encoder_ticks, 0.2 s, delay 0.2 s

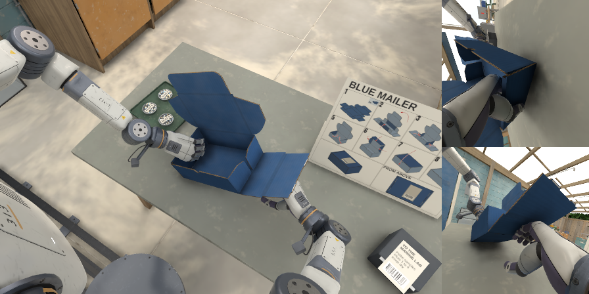R joints 54 32 -102 36 14 78 69, 551 -179 869, -10 78 -61, 41 60 69, 54, tips 15 12 124, 21 82 126, 4 82 125, -12 82 122, -27 84 109. L joints 65 36 -119 93 -31 -24 51, 537 90 815, 70 4 -72, -5 100 1, 4, tips 20 -36 123, 19 -58 124, 4 -52 123, -12 -52 120, -27 -55 109. Torso joints 807. Base. Camera 227 -311 1656, 38 35 -86, 67 -74 -1
2660,2417,882,2453,2207,2933,2832,54,15,12,124,21,82,126,4,82,125,-12,82,122,-27,84,109,2788,2459,688,3111,1694,1774,2632,4,20,-36,123,19,-58,124,4,-52,123,-12,-52,120,-27,-55,109,807,0,0,2048

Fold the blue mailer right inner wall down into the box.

2658,2420,868,2417,2221,2886,2944,54,15,12,124,21,82,126,4,81,125,-12,82,122,-27,84,109,2858,2415,624,3107,1855,1800,2627,47,17,-9,123,20,-81,125,4,-80,125,-12,-78,121,-28,-82,110,807,0,0,2048
